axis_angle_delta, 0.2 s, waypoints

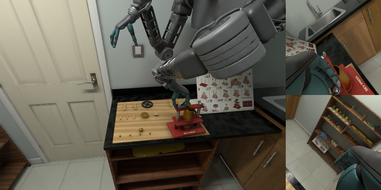R 412 -206 1342, 0 0 -100, 100 0 0, 96, tips 15 -12 123, 21 106 124, 4 106 125, -13 107 122. L 199 32 1051, 0 0 -100, 97 -25 0, 24, tips 15 -27 124, 24 -66 125, 6 -66 125, -10 -40 66. Base. Camera 576 505 1465, -29 -81 -51, -94 35 -2

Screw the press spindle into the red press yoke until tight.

right position: 0.0 0.0 0.0
left position: 0.2 0.1 2.2; rotation: 0.50 0.35 0.79 0.6; gripper: 2.4; thumb: 0.0 0.0 0.0; index: 0.0 0.0 0.0; middle: 0.0 0.0 0.0; ring: 0.0 0.0 0.0
base: 0.0 0.0 0.0
